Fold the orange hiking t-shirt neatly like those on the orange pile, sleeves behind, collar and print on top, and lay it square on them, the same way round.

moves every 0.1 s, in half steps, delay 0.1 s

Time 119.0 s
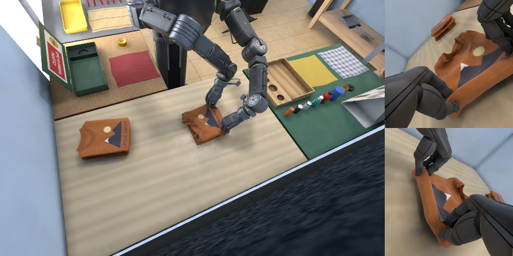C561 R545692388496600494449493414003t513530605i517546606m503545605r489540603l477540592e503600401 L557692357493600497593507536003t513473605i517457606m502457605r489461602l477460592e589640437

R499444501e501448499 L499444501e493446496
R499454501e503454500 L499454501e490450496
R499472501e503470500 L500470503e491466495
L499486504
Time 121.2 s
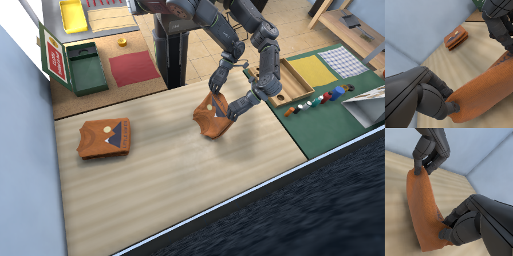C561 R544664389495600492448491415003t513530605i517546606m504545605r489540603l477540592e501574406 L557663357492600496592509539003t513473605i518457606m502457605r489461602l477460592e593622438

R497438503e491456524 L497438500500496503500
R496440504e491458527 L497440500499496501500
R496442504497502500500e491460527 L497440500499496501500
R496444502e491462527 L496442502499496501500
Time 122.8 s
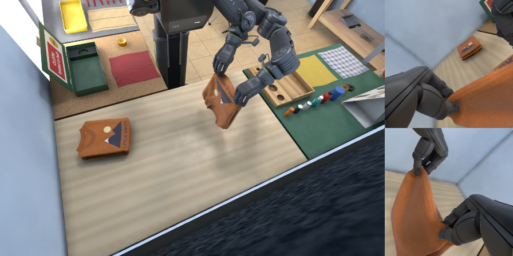C561 R544636389493599488448486416003t513530605i517546606m504545605r489540603l477540592e496554420 L556636356487599494589514543003t513472605i518457606m502457605r489461602l477460592e595609438

hold
hold
hold
L499498501
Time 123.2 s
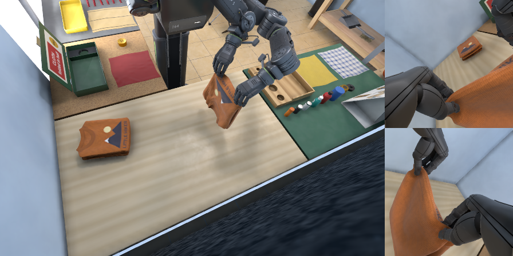C561 R544637389493599488448486416003t513530605i517546606m504545605r489540603l477540592e496554420 L556636356487599494589514543003t513472605i518457606m502457605r489461602l477460592e595609438

hold
hold
hold
hold
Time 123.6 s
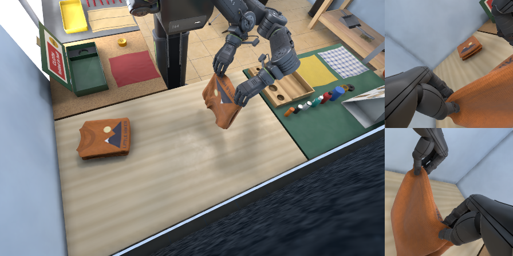C561 R544637389492599488448486416003t513530605i517546606m504545605r489540603l477540592e496554420 L557636356487599494589514543003t513472605i518457606m502457605r489461602l477460592e595609438

hold
hold
hold
R499496501500496500500 L504496504500494500500
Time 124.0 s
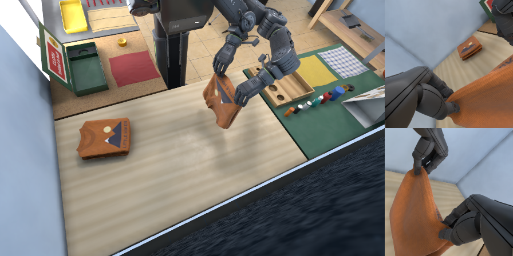C561 R544637389492599488448486416003t513530605i517546606m504545605r489540603l477540592e496554420 L557636356487599494589514543003t513472605i518457606m502457605r489461602l477460592e595609438

R501494501499490499500e493502490 L511494505500488500500
R503492500499486499500 L520492508499484501500
R506492500499482499500e488502483 L524492509497482500500
R507490498497480500500e487502482 L527492509497480500500
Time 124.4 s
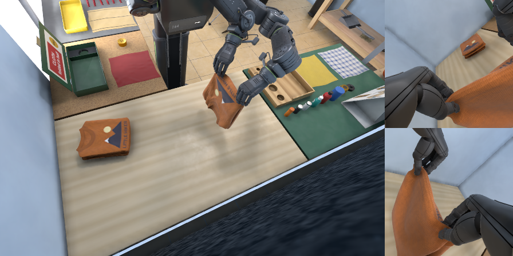C561 R544636389493599488453486413003t513530605i517546606m504545605r489540603l477540592e495554419 L559636356487599493586514549003t513472605i518457606m502457605r489461602l477460592e597610440

R507490498497478500500e485502481 L530492509500478500500
R507490496497476500500e482504478 L534490510499476501500
R507490496499474499500e479506472 L536488512499474501500
R510488496500472500500e477510467 L539488515497472500500t505463481
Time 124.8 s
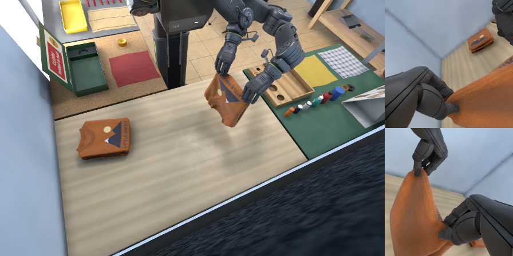C561 R546635388495599486463485408003t514530605i517546606m504545605r489540603l477540592e493554416 L564635358488599491580515558003t513472605i518457606m502457605r489461602l477460592e602609444

R508488494499472501500e475512465 L540488516499470501500
R510488493497470500500e475514465 L541486517499470501500
R511488491497470500500e472514465 L543486519499468501500
R512488490499468499500e472512468 L543486522497468500500
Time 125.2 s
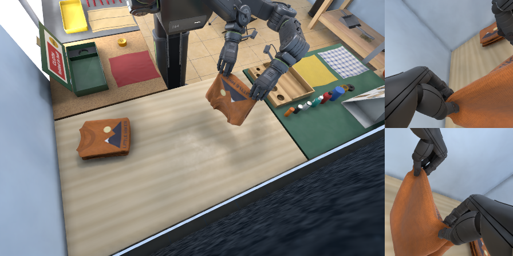C561 R548633387497599484481484403003t514530605i517546607m504545605r489540603l477540592e488555411 L572632360489599488567516572003t512472605i518457606m502457606r489461602l477460592e608608451

R514486488499468499500e476502482 L543488522497468500500
R512486487497466500500e477496489 L543486522499468501500
R512486487496466499500e479494491 L542486523499468501500
R514486486496468499500e478498488 L540486524499468501500
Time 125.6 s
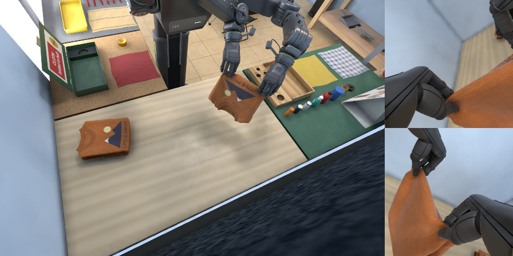C561 R551631385500599483497483401002t515531605i517546607m504544605r489540603l477540592e484556407 L579631363491598485554518582003t512472605i518457606m502457606r489461602l477460592e614607458

R515486487499468499500e478500488 L537486525499468501500
R515488487499468499500e478504485 L536486523499468501500
R515488487497470500500e478512476 L534486522497470500500
R515488487497472500500 L532488522499470499500
